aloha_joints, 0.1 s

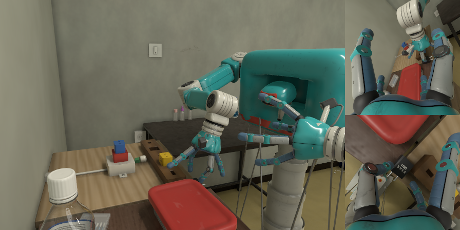R joints 72 8 -64 80 -133 94 -7, 483 42 46, 34 -3 -94, -7 -100 1, 49, tips 0 -31 123, 92 0 112, 0 31 123, -96 0 108. L joints 15 47 0 112 -60 59 -147, 438 223 224, 27 -96 -7, -96 -27 -3, 126, tips 0 73 123, 73 0 123, 0 -73 123, -73 0 123. Torso joints 426. Base. Camera 838 573 383, -45 -86 -25, -89 46 1
[0.267, 0.812, 0.008, 1.947, -1.051, 1.038, -2.566, 1.00, 0.000, 0.073, 0.123, 0.073, 0.000, 0.123, 0.000, -0.073, 0.123, -0.073, 0.000, 0.123, 1.258, 0.140, -1.123, 1.395, -2.324, 1.644, -0.128, 0.39, 0.000, -0.031, 0.123, 0.092, 0.000, 0.112, 0.000, 0.031, 0.123, -0.096, 0.000, 0.108, 0.426, 0.000, 0.000, 0.000]

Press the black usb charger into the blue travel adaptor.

[0.267, 0.812, 0.008, 1.947, -1.051, 1.038, -2.567, 1.00, 0.000, 0.073, 0.123, 0.073, 0.000, 0.123, 0.000, -0.073, 0.123, -0.073, 0.000, 0.123, 1.246, 0.134, -1.135, 1.381, -2.335, 1.624, -0.128, 0.39, 0.000, -0.032, 0.124, 0.096, 0.000, 0.108, 0.000, 0.032, 0.123, -0.096, 0.000, 0.108, 0.427, 0.000, 0.000, 0.000]
